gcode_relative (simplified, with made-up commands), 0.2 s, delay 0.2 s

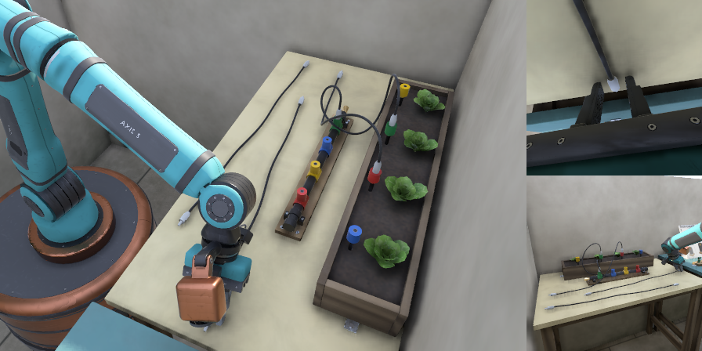R 673 -338 19, -4 -54 -84, 100 -8 0, 32. Camera 843 -642 762, -15 66 -74, 97 23 0

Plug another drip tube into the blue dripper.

G91 G1 X0.0 Y0.0 Z-0.5
